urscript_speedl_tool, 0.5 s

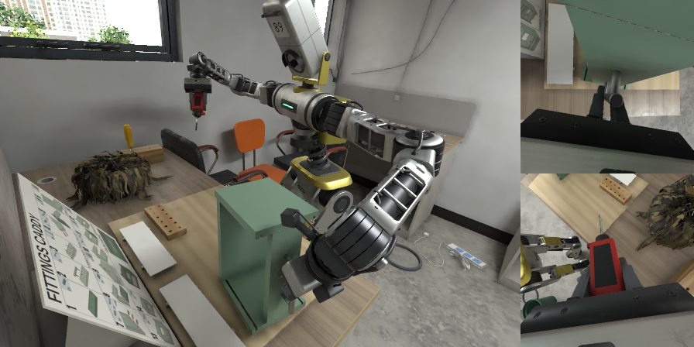R -248 232 1103, 8 84 -53, -99 2 -13, 42. L 85 392 343, -24 88 40, 85 -1 52, 12. Base. Camera 533, 3 43 90, 100 -6 0

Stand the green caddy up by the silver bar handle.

speedl(in_tool([0.000, 0.000, 0.000, 0.00, 0.00, 0.00]), a=5) # right
rq_move(181) # right
speedl(in_tool([0.173, 0.000, -0.044, 0.01, -0.38, 0.00]), a=5) # left
rq_move(234) # left
set_base([0.000, 0.000, 0.000])
